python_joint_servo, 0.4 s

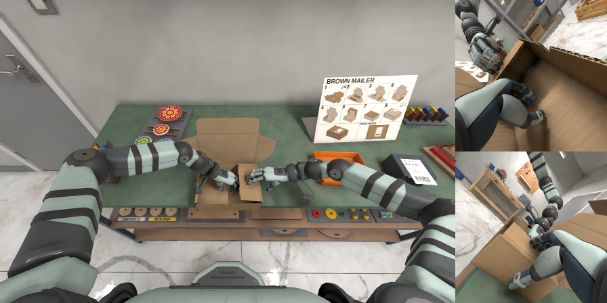R joints 66 59 90 99 25 -34 -126, 429 -118 873, -2 49 -87, 10 87 48, 76, tips 12 -5 105, 18 84 106, 4 82 105, -10 85 102. L joints 82 26 74 91 37 -9 -115, 445 4 814, -1 1 -100, -1 100 1, 23, tips 14 -24 103, 18 -57 104, 4 -61 104, -11 -64 103. Torso joints 745. Base. Head 0 52. Camera 124 -2 1471, 62 0 -79, 0 -100 0
right.servo_j([1.153, 1.032, 1.563, 1.736, 0.432, -0.591, -2.204])
right.gripper.move(0.076)
right.move_thumb(0.012, -0.005, 0.105)
right.move_index(0.018, 0.084, 0.106)
right.move_middle(0.004, 0.082, 0.105)
right.move_ring(-0.010, 0.085, 0.102)
left.servo_j([1.426, 0.460, 1.285, 1.585, 0.649, -0.157, -2.004])
left.gripper.move(0.023)
left.move_thumb(0.014, -0.024, 0.103)
left.move_index(0.018, -0.057, 0.104)
left.move_middle(0.004, -0.061, 0.104)
left.move_ring(-0.011, -0.064, 0.103)
torso.move(0.745)
base.move(0.000, 0.000, 0.000)
head.move(0.001, 0.909)

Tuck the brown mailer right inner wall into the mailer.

right.servo_j([1.176, 0.996, 1.545, 1.676, 0.452, -0.654, -2.250])
right.move_middle(0.002, 0.083, 0.105)
left.servo_j([1.408, 0.452, 1.266, 1.565, 0.650, -0.147, -2.018])
left.gripper.move(0.034)
left.move_thumb(0.013, -0.016, 0.105)
left.move_index(0.018, -0.063, 0.106)
left.move_middle(0.004, -0.063, 0.105)
torso.move(0.744)
head.move(0.002, 0.907)
